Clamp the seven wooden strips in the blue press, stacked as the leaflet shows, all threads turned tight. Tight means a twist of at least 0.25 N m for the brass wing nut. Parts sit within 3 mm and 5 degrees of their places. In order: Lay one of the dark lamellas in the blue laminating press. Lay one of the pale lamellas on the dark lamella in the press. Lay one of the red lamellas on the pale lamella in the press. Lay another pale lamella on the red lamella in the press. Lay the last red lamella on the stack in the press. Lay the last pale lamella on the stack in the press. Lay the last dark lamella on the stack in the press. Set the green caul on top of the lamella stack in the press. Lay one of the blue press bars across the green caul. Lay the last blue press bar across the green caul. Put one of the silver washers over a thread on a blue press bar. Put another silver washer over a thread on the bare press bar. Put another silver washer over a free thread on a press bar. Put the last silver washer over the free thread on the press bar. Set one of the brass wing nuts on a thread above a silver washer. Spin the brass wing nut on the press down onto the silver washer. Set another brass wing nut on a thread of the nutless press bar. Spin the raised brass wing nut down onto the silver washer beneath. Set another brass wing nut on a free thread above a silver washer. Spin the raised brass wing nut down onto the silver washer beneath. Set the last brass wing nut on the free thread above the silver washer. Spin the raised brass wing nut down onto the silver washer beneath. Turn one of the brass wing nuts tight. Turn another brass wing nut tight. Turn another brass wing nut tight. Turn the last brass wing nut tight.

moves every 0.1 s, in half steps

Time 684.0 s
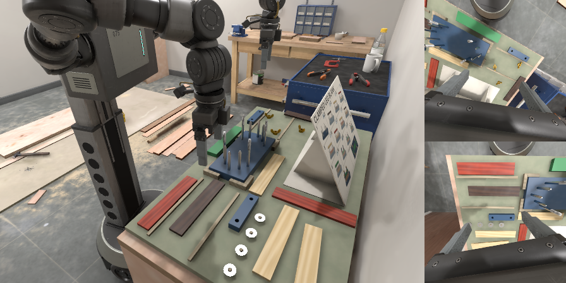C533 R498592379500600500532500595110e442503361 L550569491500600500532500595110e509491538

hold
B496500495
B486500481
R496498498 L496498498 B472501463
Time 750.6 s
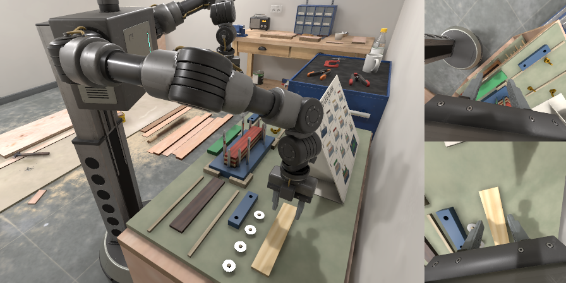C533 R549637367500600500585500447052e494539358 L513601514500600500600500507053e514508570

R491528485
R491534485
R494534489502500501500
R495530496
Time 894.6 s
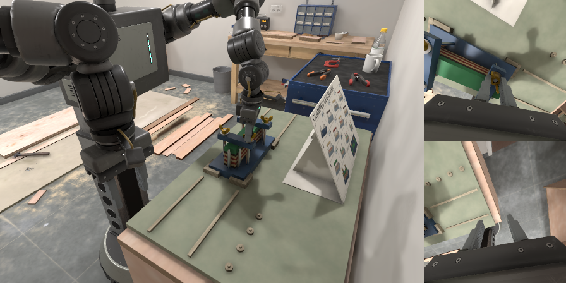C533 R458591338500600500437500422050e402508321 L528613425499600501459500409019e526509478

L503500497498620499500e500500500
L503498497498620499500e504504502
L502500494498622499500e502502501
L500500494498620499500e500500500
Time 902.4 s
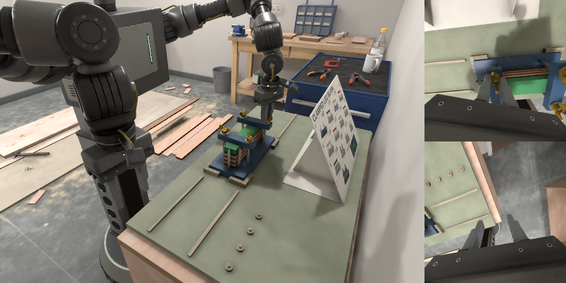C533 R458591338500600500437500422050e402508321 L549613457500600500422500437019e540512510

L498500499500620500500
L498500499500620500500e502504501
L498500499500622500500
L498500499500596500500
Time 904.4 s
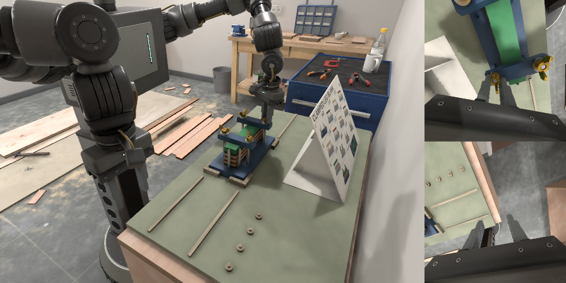C533 R458591338500600500437500422050e402508321 L549613457501600500462500592019e539510509

L498498499500538500500
hold
hold
hold
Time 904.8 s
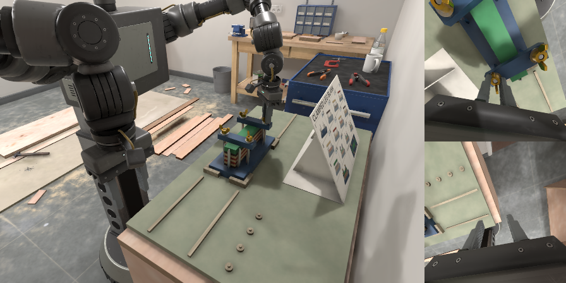C533 R458591338500600500437500422050e402508321 L549613457501600500478500597019e539509508

L498498499500534500500
L498498499500560500500
L498498499500550500500
L498498499502522501500
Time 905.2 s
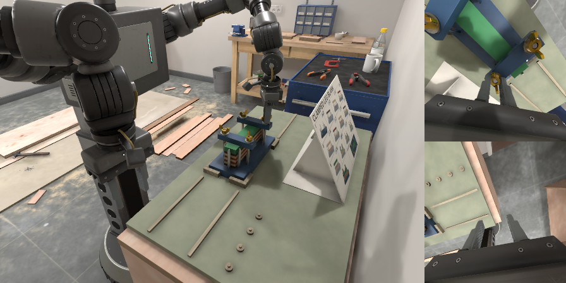C533 R458591338500600500437500422050e402508321 L549613457501600500505500600019e538508508

hold
hold
L498498499500500500535
hold
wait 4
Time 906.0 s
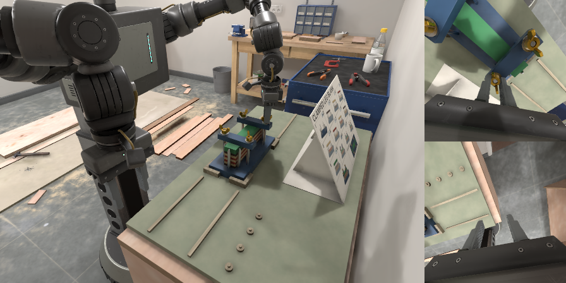C533 R458591338500600500437500422050e402508321 L549613457500600500507500600019e538508507

hold
hold
hold
hold
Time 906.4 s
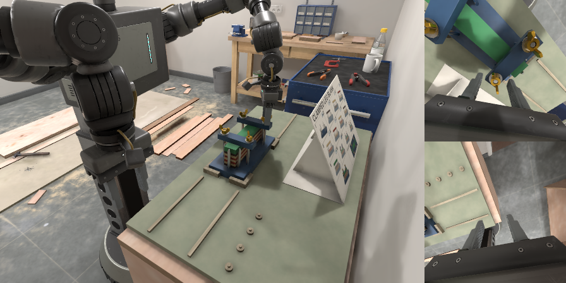C533 R458591338500600500437500422050e402508321 L549612456500600500507500600054e538508507

L502500501500492500500
L500500500500456500500
L500500500500416500500
L499500502500390500500
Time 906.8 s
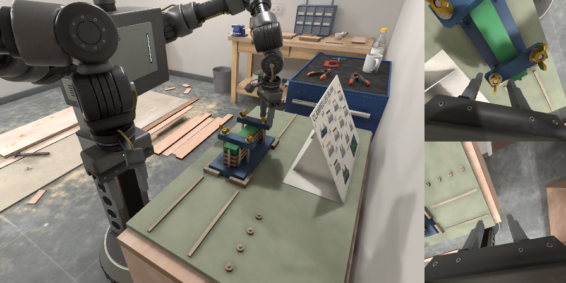C533 R458591338500600500437500422050e402508321 L549613456500600500470500595054e539510508

L502500501498386499500
L500502500498384499500e507518509
L500500500500386500500
L500500500500386500500
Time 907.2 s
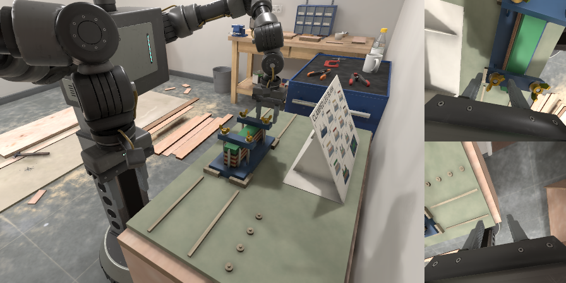C533 R458591338500600500437500422050e402508321 L549613456500600500411500545054e540514510

L500500500500386500500
L499500502500384500500
L499500502500384500500
L500500500500386500500
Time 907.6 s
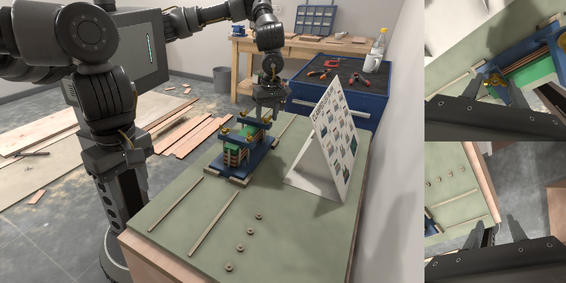C533 R458591338500600500437500422050e402508321 L549613456500600500405500467054e542518512

L498500499500386500500e504514502
L500500500500386500500
L500500500500386500500e500498500
L500500500500384500500
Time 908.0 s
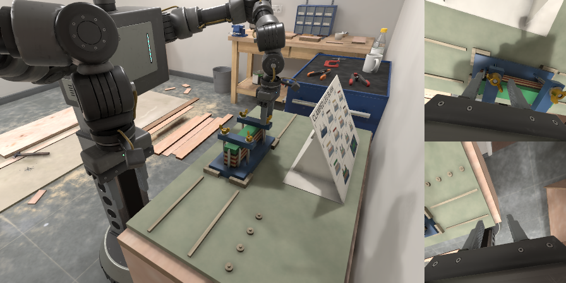C533 R458591338500600500437500422050e402508321 L549613456500600500457500410054e543521513

L500498500500386500500e501504503
L499500502500386500500e499498497
L500500500500386500500
L498500499500386500500e500500500
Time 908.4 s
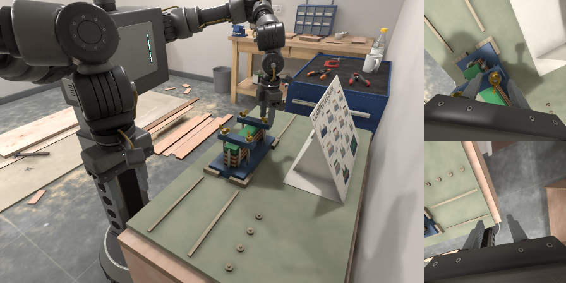C533 R458591338500600500437500422050e402508321 L549613456500600500534500406054e542521513

L500500500500392500500e498494495
L500498500500430500500
L500498500500470500500
hold
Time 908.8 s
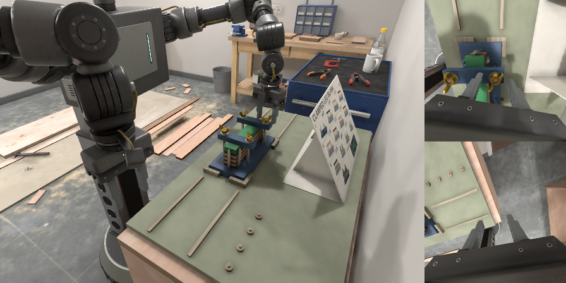C533 R458591338500600500437500422050e402508321 L549612456500600500569500428054e542520513

L500500500500500500492
L500500500
hold
L499500502500502500492
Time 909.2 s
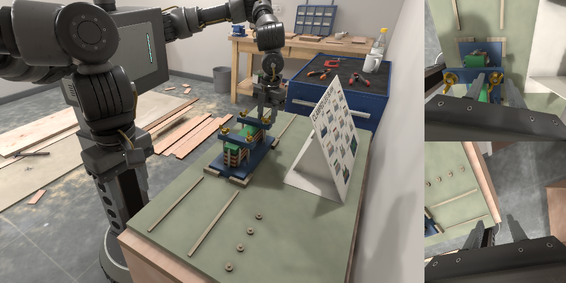C533 R458591338500600500437500422050e402508321 L549613456500600500569500428046e542520513

hold
L500500500500500500492
hold
L500500500500500500492
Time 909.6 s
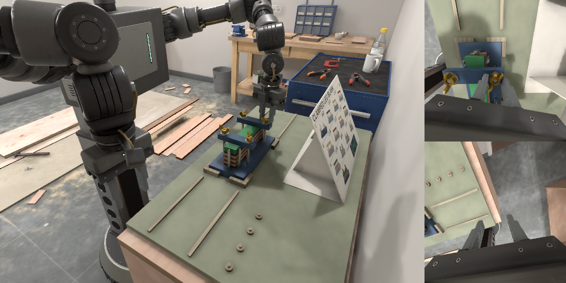C533 R458591338500600500437500422050e402508321 L549613456500600500569500428023e542520513

hold
L500500500500500500492
hold
hold
L500500500500506500500
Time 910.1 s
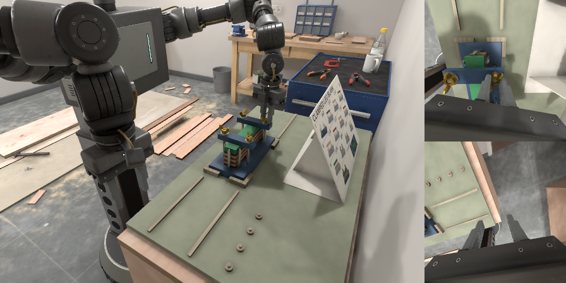C533 R458591338500600500437500422050e402508321 L549613456500600500569500428019e542520513

L500500500500534500492
L500500500500568500500
L500500500500588500500e494480493
L500500500500592500500
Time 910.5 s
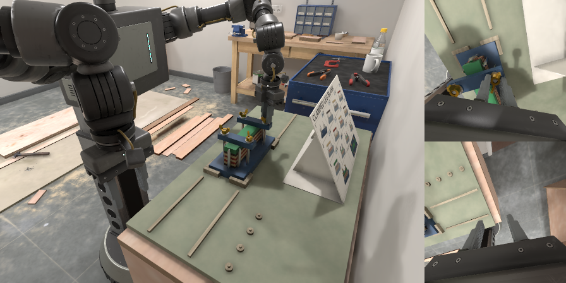C533 R458591338500600500437500422050e402508321 L549613456500600500538500407021e542518512

L500500500500592500500
L500500500500592500500
L500500500500592500500
L500500500500586500500
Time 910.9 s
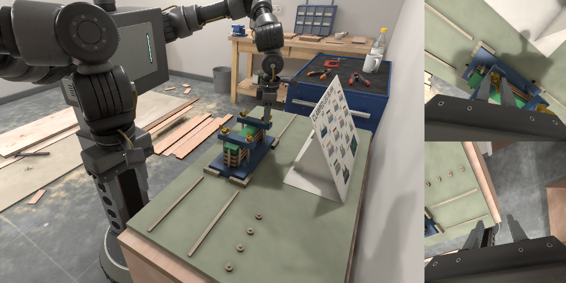C533 R458591338500600500437500422050e402508321 L549613457500600500476500403020e541515511

L500500500500558500500
L498500499500530500492
L498500499500514500492
R498498499
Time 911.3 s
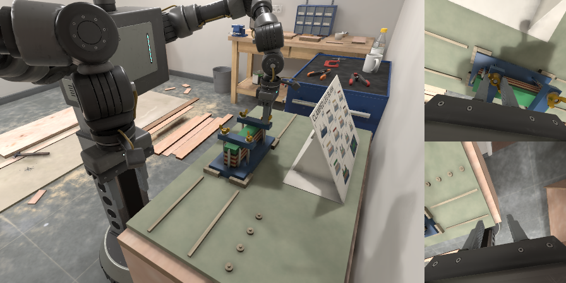C533 R458591338500600500437500422050e402508321 L549613457500600500456500410024e541515511

hold
hold
hold
L498500499500512500530
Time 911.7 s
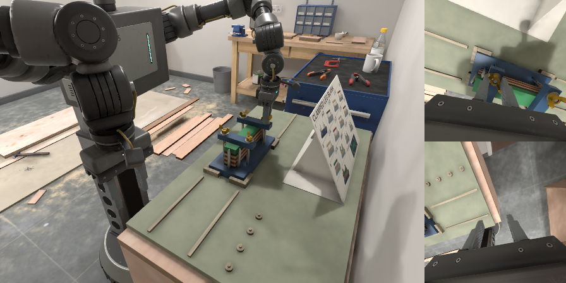C533 R458591338500600500437500422050e401508321 L549613457500600500456500410024e541515511

hold
R502500501 L500498500500506500500
hold
L501496503500494500500e498492499
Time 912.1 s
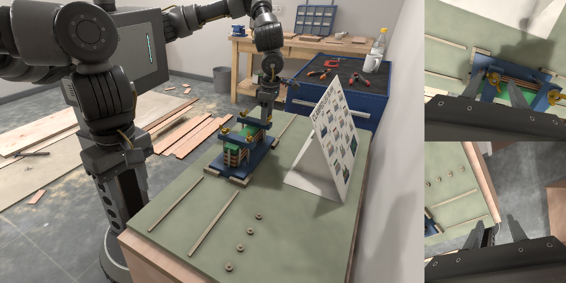C533 R458591338500600500437500422050e402508321 L549613456500600500452500412054e541514510

L501478503500462500500e496484505
L498456499500424500500
R497500501 L487446495500402500500
L471452486500396500500
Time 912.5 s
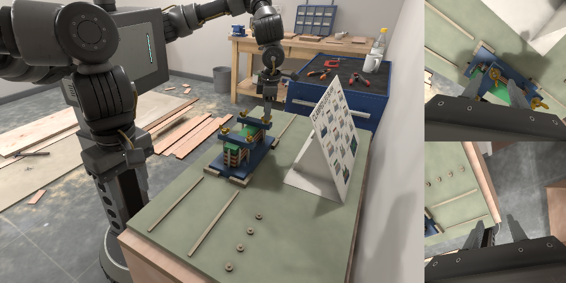C533 R458591338500600500437500422050e402508321 L548606456500600500493500400054e540511512

L431466468500398500500
L389480448500398500500e490496451
L360490435502398501500e483496424
L356498430502400501500e477498408
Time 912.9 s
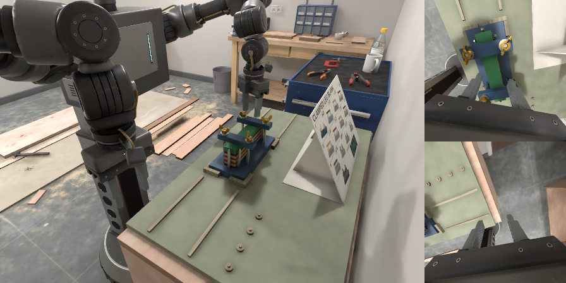C533 R458591338500600500437500422050e402508321 L529601447501600500560499420054e538510504

L373510440500400500500e470498408
L402524454499398502500e475508423
L445538476499396502500e490528451
L480548492499396502500e505546476
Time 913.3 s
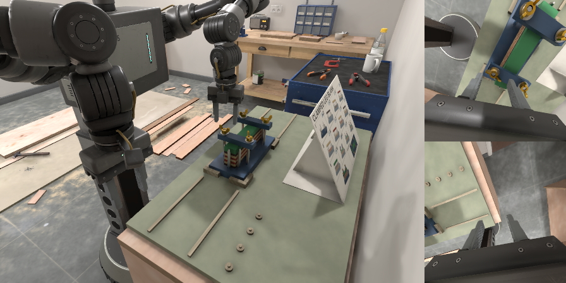C533 R458591338500600500437500422050e402508321 L509605438500600500597500477054e533512488

L498546499499396502500e510548491
L502538501500402500492e512540498
L500522500500434500500e505524498
L498508499498470499500
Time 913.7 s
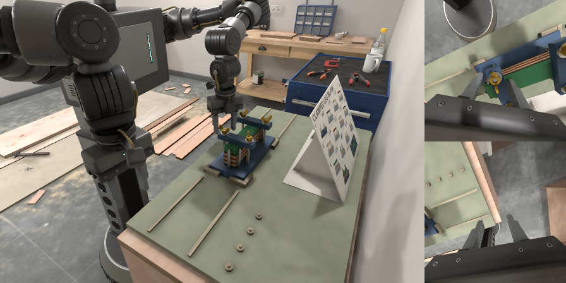C533 R458591338500600500437500422050e402508321 L509612438500600500592500539054e535520487

hold
L499500502500500500500
L501500503500502500492
hold
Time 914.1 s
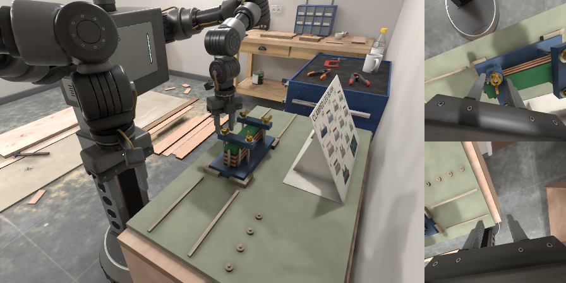C533 R458591338500600500437500422050e402508321 L509613437500600500591500542041e535520487

L500500500500500500492
hold
L500500500500500500492
hold
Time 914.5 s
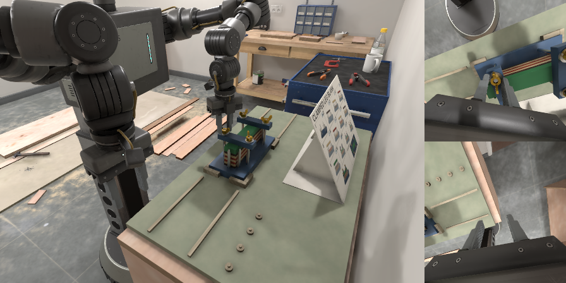C533 R458591338500600500437500422050e402508321 L509613437500600500591500542025e535520487

L500500500500500500492
hold
L499500502500500500492
hold
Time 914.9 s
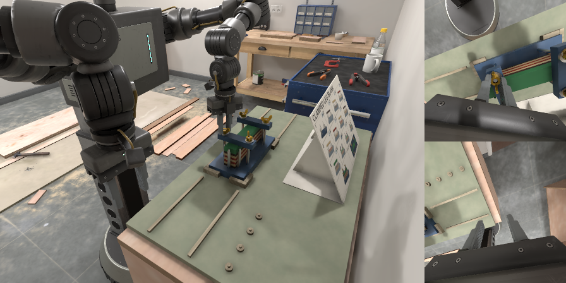C533 R458591338500600500437500422050e402508321 L509613437500600500591500542019e535520487

hold
L499500502500506500500
L500500500500542500500
L500500500500586500500
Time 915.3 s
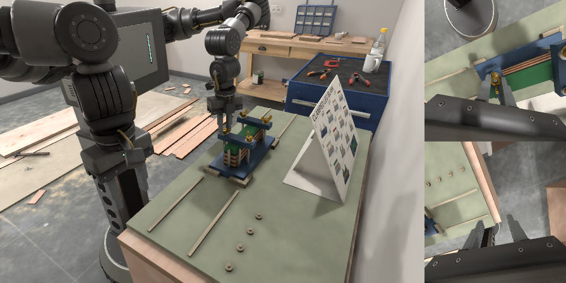C533 R458591338500600500437500422050e402508321 L509613437500600500595500532019e535520487

L500500500500612500500
L500500500500618500500e494480498
L500500500500620500500
L500500500500620500500
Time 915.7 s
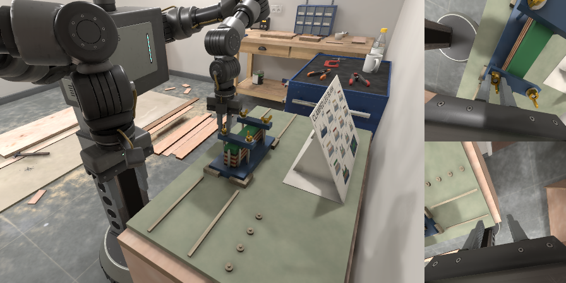C533 R458591338500600500437500422050e402508321 L508613437500600500589500455019e534517487

L500500500501622498500
L502500501501620498500e491478494
L502500501500620500500
L503500499500622500500
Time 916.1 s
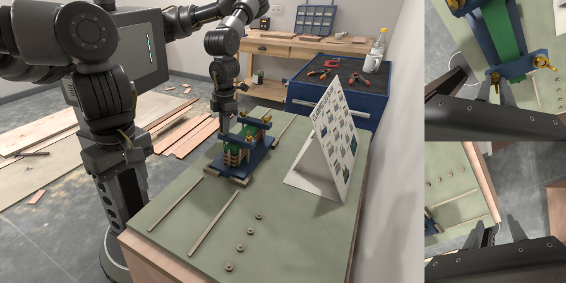C533 R458591338500600500437500422050e402508321 L508613438500600500526500404019e533514486

L503500499500620500500e490480494
L503500499500620500500
L503500499500620500500
L503500499500622500500
